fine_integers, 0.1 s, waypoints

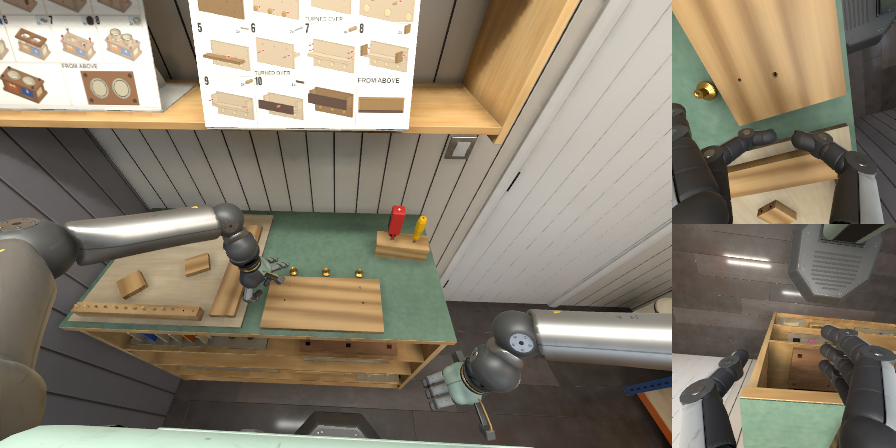R 256 -280 903, -1 0 -100, -18 98 0, 83, tips 0 -51 145, 23 50 147, 0 50 146, -23 50 147. L 496 245 940, 3 -1 -100, -92 39 -4, 15, tips 0 17 129, 23 -103 129, 0 -16 131, -23 -102 129. Base. Head 2 47. Camera 135 3 1641, 68 3 -73, 4 -100 0
25590,-28015,90340,2849,-31203,-46,8337,0,-5129,14526,2303,4962,14662,0,4978,14644,-2303,4961,14671,49630,24542,93959,-17190,26042,-441,1481,0,1700,12879,2303,-10270,12890,0,-1551,13099,-2303,-10247,12923,0,0,0,403,8200

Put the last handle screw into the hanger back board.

25632,-28035,90355,2833,-31200,-128,8348,0,-5090,14484,2303,4964,14645,0,4962,14670,-2303,4963,14654,46658,37044,94745,-19797,24158,-397,1532,0,1767,12931,2303,-10190,12981,0,-1562,13092,-2303,-10175,13010,12,-19,0,378,8202
